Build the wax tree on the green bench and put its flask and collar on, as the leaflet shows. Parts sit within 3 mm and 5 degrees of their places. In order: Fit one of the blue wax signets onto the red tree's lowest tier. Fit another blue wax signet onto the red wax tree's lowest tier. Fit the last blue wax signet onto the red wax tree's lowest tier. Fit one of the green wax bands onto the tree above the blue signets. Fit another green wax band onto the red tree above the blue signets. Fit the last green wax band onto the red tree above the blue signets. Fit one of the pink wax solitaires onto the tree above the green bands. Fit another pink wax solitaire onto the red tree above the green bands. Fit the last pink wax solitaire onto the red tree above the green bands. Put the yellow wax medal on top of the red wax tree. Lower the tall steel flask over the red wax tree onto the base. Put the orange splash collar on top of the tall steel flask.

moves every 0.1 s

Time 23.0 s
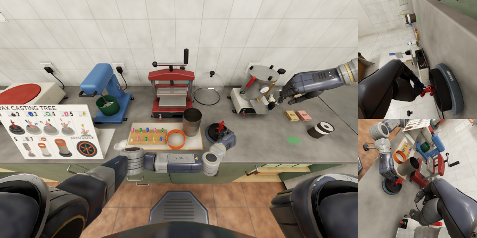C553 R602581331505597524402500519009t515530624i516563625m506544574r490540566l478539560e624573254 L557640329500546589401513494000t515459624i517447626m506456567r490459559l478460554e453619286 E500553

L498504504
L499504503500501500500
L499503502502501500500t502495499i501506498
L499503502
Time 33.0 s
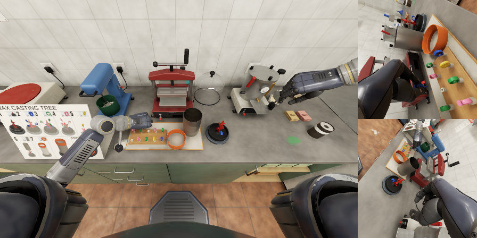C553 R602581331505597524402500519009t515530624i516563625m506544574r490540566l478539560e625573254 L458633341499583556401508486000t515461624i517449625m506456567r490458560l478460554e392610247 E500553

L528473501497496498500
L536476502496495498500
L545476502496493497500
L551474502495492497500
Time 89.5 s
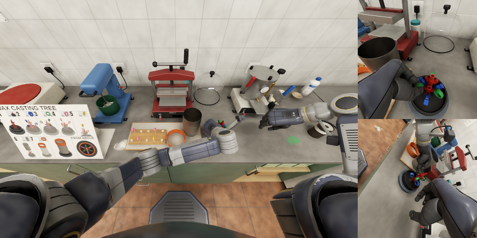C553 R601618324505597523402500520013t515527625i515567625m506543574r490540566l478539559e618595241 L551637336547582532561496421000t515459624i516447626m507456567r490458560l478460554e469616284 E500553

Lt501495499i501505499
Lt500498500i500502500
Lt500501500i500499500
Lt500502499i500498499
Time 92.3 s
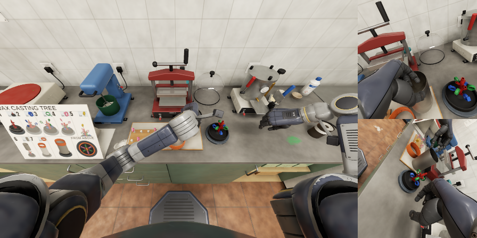C553 R601618324505597523402500520013t515527625i515567625m506543574r490540566l478539559e618595241 L521612335536591521507520402012t515472625i515434626m506457574r490460566l479461559e444618287 E500553

L465497503506524512500e460502491
L464500503507525513500e461502487
L464503503507525513500
L464506504506525513500
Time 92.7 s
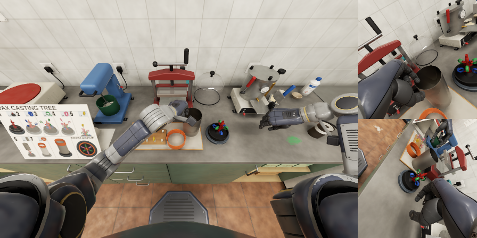C553 R601618324505597523402500520013t515527625i515567625m506543574r490540566l478539559e618595241 L505612337526595518466526410012t515472625i515434626m506457574r490460566l479461559e427619281 E500553

L464510504506525513500
L464513503507525513500
L463515503507525513500
L463516503506525513500e470491485
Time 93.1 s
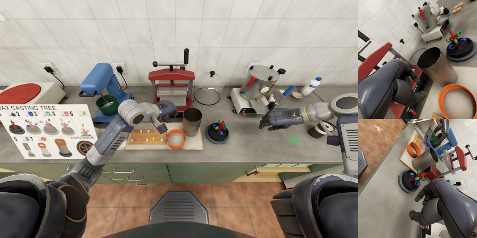C553 R601618324505597523402500520013t515527625i515567625m506543574r490540566l478539559e618595241 L489619339514597520430524433012t515472625i515434626m506457574r490460566l479461559e413618273 E500553

L464517503506525513500e472488488
L465518502506525512500e476488489
L466518502506524512500
L469516502506522511500
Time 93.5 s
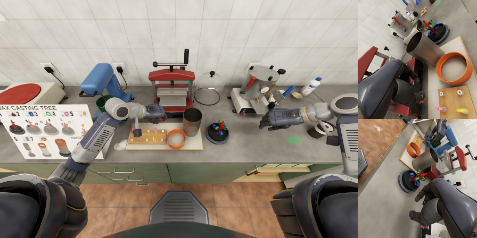C553 R602618324505597523402500520013t515527625i515567625m506543574r490540566l478539559e618596241 L474627340504596526407513465012t515472625i515434626m506457574r490460566l479461559e403614267 E500553

L473516501505519510500
L479520500504515508500
L485524500503511506500
L491523500502507503500
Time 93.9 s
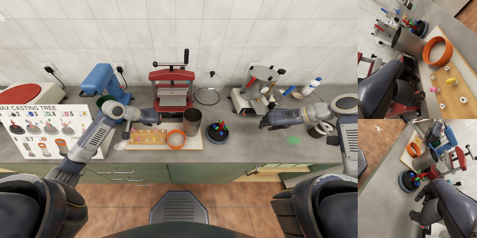C553 R602618324505597523402500520013t515527625i515567625m506543574r490540566l478539559e618595241 L465636341500595531401504485012t515472625i515434626m506457574r490460566l479461559e400612264 E500553

L496518499
L499510499
hold
hold
hold
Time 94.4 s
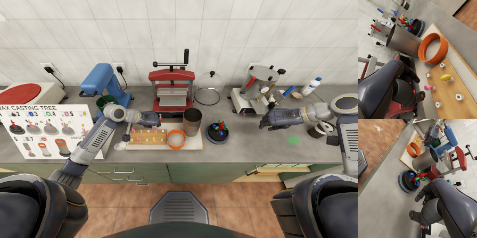C553 R601618324505597523402500520013t515527625i515567625m506543574r490540566l478539559e618595241 L465640341500595531401504486012t515472625i515434626m506457574r490460566l479461559e401614262 E500553

L500505499t500498500i500502500
L500510499500500501500t501494499i501506499m500500499r500500499l500500499
L500513499t500498500i500502500m500500501r500500501l500500501
L500514499m500500501l500500501e501502498
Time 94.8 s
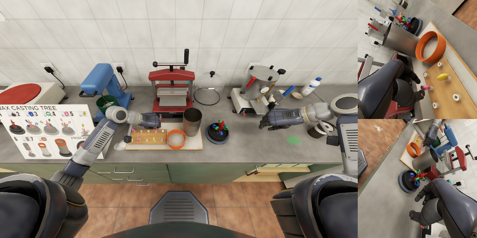C553 R602618324505597523402500520013t515527625i515567625m506543574r490540566l478539559e618595241 L465644341499595531401503487006t515468624i516438625m506457574r490460565l478461559e402616261 E500553

L499513499m500500501r500500501
L499511499t500501500
L499507499
hold
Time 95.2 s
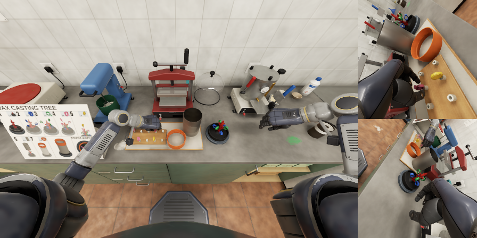C553 R602618324505597523402500520013t515527625i515567625m506543574r490540566l478539559e618595241 L465649341499595531401504486009t515470625i515436626m506457575r490460567l478461560e402617260 E500553

hold
hold
Lt500494500i501506500
hold
Lt500494500i501506500
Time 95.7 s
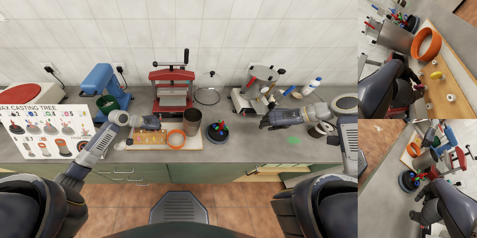C553 R602618324505597523402500520013t515527625i515567625m506543574r490540566l478539559e618595241 L465649341499595531401503486001t515465625i516441626m506457575r490460567l478461560e402617260 E500553

Lt500495500i500506500
Lt500495500i500506500
Lt500495500i501507500
L499498499t500496500i501504499
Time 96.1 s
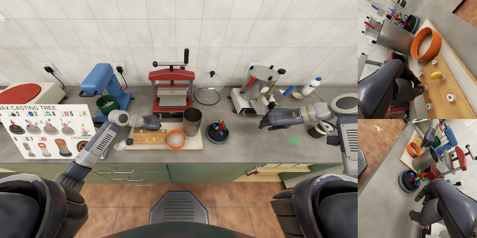C553 R602618324505597523402500520013t515527625i515567625m506543574r490540566l478539559e618595241 L465649341499595531401503486000t515461625i517447626m506457575r490460567l478461560e402617260 E500553

L499494499t500495498i501507498m500500499r500500498l501500499
L500490499t501493497i501506498m500500497r500500497l501500497
L500487499t501491497i501506498r500500497
L499482499m500500497r500500497l500500497
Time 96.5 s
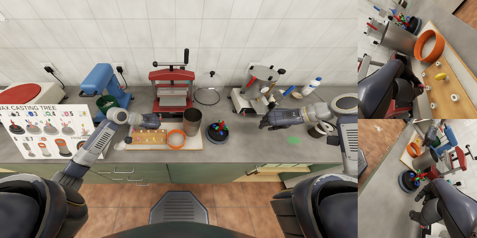C553 R601618324505597523402500520013t515527625i515567625m506543574r490540566l478539559e618595241 L465644341499595531401503486000t515460624i517448626m506457572r490460564l479461557e401615261 E500553

L499476499i501507497m500500497r500500497l500500498
L500474499m500500497l500500498
L500476499m500500497r500499498l500499498
L500482499i501507498
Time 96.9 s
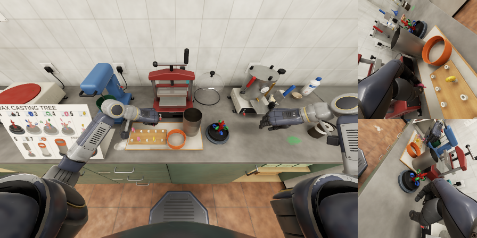C553 R602618324505597523402500520013t515527625i515567625m506543574r490540566l478539559e618595241 L465634341499595531401503486000t515459624i517448625m506456568r490460561l478460555e399612265 E500553

L499492499m500499498r500499499
Lr500499499
hold
hold
L507496497501500500500
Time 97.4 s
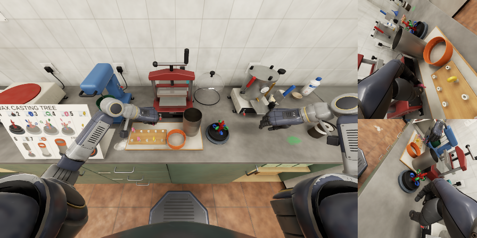C553 R602618324505597523402500520013t515527625i515567625m506543574r490540566l478539559e618595241 L465633341499595531401503486000t515460625i517448626m506456567r490459560l478460554e399611266 E500553

L516491495503500500500
L525486493506500500500e503499507
L533482491509500499500e505499510
L542477489511500499500e510500516
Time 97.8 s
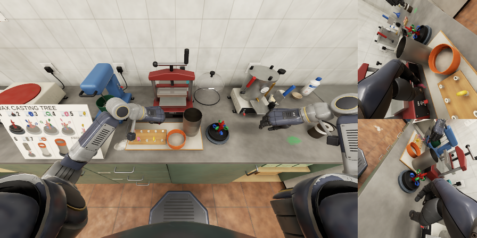C553 R602618324505597523402500520013t515527625i515567625m506543574r490540566l478539559e618595241 L476627339499592539401505487000t515460625i517448626m506456567r490459560l478460554e400611269 E500553

L548475487512500500500
L551474487513500500500
L551475487513501500500
L550478487513501500500
